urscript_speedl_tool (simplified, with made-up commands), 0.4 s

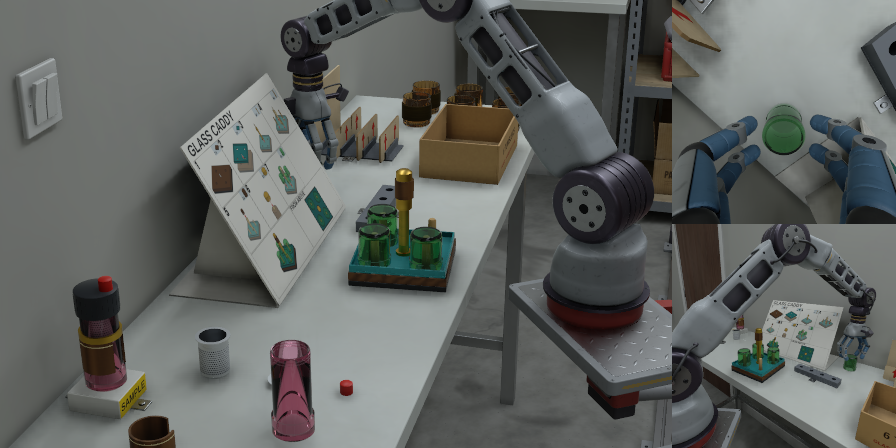R -68 785 2109, -1 100 0, 56 0 -83, 58, tips 19 -37 146, 18 37 146, -18 37 146, -18 -37 146. Base. Camera 1672, -1 40 92, 100 2 0

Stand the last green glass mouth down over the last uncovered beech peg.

speedl(in_tool([0.000, 0.000, 0.022, 0.00, 0.00, 0.00]), a=5)
rq_move(140)
set_thumb([0.000, 0.000, 0.000])
set_index([0.000, -0.006, 0.000])
set_middle([0.000, -0.005, 0.000])
set_ring([0.000, 0.004, 0.000])
set_base([0.000, 0.000, 0.000])
